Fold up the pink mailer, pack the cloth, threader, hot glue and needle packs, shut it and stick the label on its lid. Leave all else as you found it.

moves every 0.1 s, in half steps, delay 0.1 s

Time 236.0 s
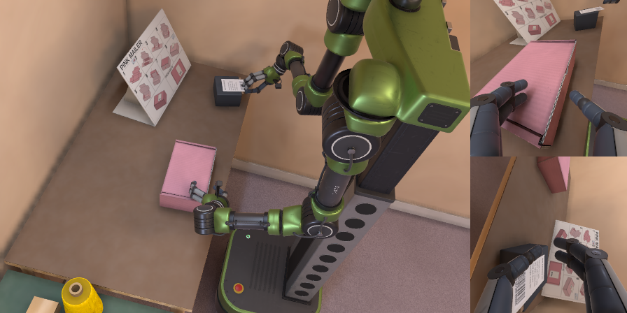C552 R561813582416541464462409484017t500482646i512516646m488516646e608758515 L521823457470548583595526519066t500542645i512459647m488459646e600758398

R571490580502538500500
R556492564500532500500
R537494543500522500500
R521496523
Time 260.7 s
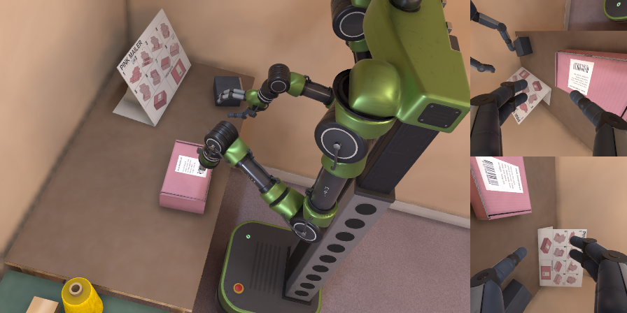C552 R534779517416553512447415507066t500457646i512541647m488540647e657745504 L519781469496567574478572434066t500542646i512459647m488460646e594758395

hold
R502498500
hold
hold
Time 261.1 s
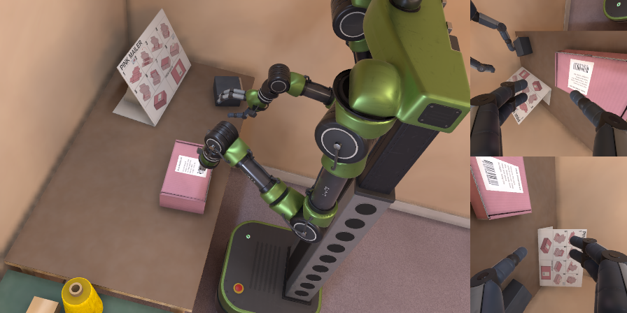C552 R534779517416553512447415507066t500457646i512541647m488540647e657745504 L519781469496567574478572434066t500542646i512459647m488460646e594758395

hold
hold
hold
hold
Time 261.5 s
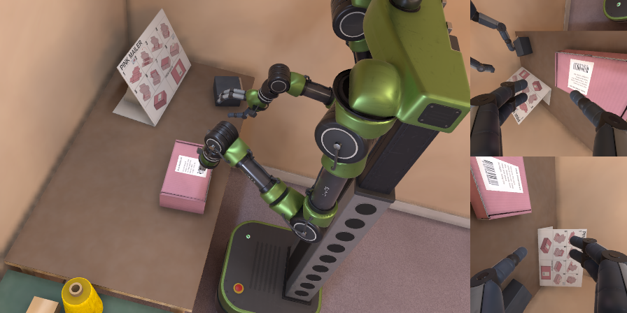C552 R534779517416553512447415507066t500457646i512541647m488540647e657745504 L519781469496567574478572434066t500542646i512459647m488460646e594758395

done
